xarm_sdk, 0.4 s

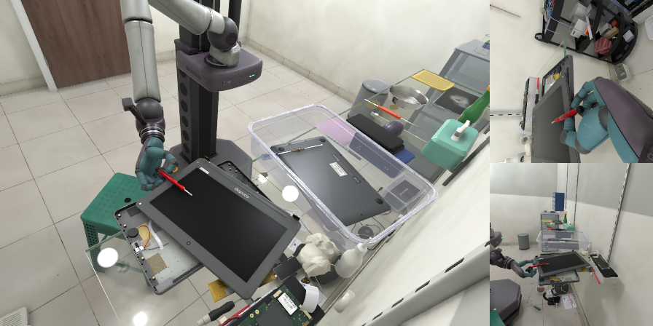R 482 -480 20, 98 17 6, 17 -85 -50, 9, tips 18 29 106, 18 64 108, 6 43 74, -10 40 66, -21 39 59. Camera 878 -664 503, -48 53 -70, 65 75 12
arm.set_servo_cartesian([482.3, -479.6, 20.0, -83.6, -59.7, -86.0])
arm.set_gripper_position(82)
arm.move_thumb(17.9, 29.4, 106.4)
arm.move_index(17.6, 64.1, 107.6)
arm.move_middle(6.5, 43.2, 73.9)
arm.move_ring(-10.1, 40.4, 65.8)
arm.move_little(-21.1, 39.3, 59.2)

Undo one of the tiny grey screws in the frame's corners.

arm.set_servo_cartesian([482.7, -480.2, 22.3, -83.5, -59.8, -86.0])
arm.set_gripper_position(86)
arm.move_thumb(17.9, 29.3, 106.4)
arm.move_index(17.6, 63.8, 107.5)
arm.move_middle(6.5, 43.3, 74.2)
arm.move_ring(-10.2, 41.2, 65.8)
arm.move_little(-21.4, 39.4, 58.4)
